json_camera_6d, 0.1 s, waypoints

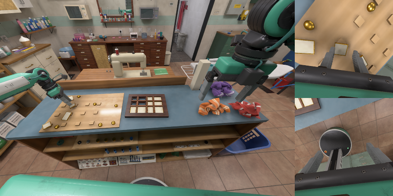R 239 -4 319, 0 73 69, 100 4 -5, 110. L -525 26 659, 30 71 64, 57 41 -71, 45. Base. Camera 532, 0 -72 -69
{"right": {"position": [0.239, -0.004, 0.319], "rotation": [0.064, -0.686, 0.724, 0.998, 0.044, -0.047], "gripper": 0.110}, "left": {"position": [-0.525, 0.026, 0.659], "rotation": [0.768, -0.577, 0.277, 0.566, 0.411, -0.714], "gripper": 0.045}, "base": [0.000, 0.000, 0.000]}

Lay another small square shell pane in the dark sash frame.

{"right": {"position": [0.239, -0.004, 0.319], "rotation": [0.064, -0.687, 0.724, 0.998, 0.044, -0.046], "gripper": 0.110}, "left": {"position": [-0.526, 0.039, 0.673], "rotation": [0.769, -0.577, 0.276, 0.578, 0.442, -0.686], "gripper": 0.045}, "base": [0.000, 0.000, 0.000]}
